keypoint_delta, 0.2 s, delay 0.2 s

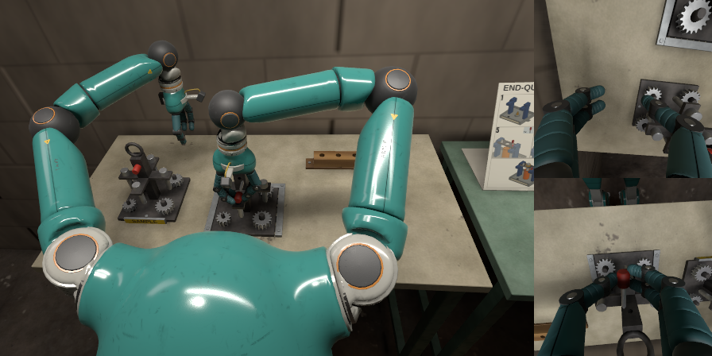R -106 566 528, -5 100 1, -99 -5 9, 11, tips 0 -14 145, 12 14 147, -12 14 146. L -284 575 804, -1 100 0, -3 0 -100, 50, tips 0 34 145, 12 -33 147, -12 -33 147. Base. Camera 1571, -5 70 72, 100 7 0

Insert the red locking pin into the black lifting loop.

R490504504488499501510500499t500522489i500482492m500482492 L501500499t500500500i500500500m500500500
